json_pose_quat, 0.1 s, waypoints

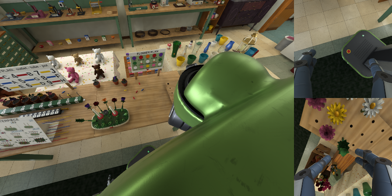R 259 -803 1035, 2 -15 -99, 99 17 0, 59, tips 0 -39 145, 12 38 147, -12 38 146. L 159 230 706, 30 -34 -89, -78 -62 -3, 126, tips 0 75 145, 12 -74 147, -12 -74 147. Base. Head -42 57. Camera 99 -64 1811, 40 -35 -85, -67 -75 0
{"right": {"position": [0.259, -0.803, 1.035], "rotation": [0.057, 0.642, 0.763, -0.048], "gripper": 0.059, "thumb": [0.000, -0.039, 0.145], "index": [0.012, 0.038, 0.147], "middle": [-0.012, 0.038, 0.146]}, "left": {"position": [0.159, 0.230, 0.706], "rotation": [0.090, 0.873, -0.427, 0.217], "gripper": 0.126, "thumb": [0.000, 0.075, 0.145], "index": [0.012, -0.074, 0.147], "middle": [-0.012, -0.074, 0.147]}, "base": [0.000, 0.000, 0.000], "head": [-0.729, 1.000]}

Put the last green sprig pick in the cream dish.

{"right": {"position": [0.260, -0.805, 1.017], "rotation": [0.061, 0.646, 0.760, -0.045], "gripper": 0.060, "thumb": [0.000, -0.038, 0.146], "middle": [-0.012, 0.037, 0.146]}, "left": {"rotation": [0.091, 0.872, -0.428, 0.218]}, "head": [-0.722, 1.000]}
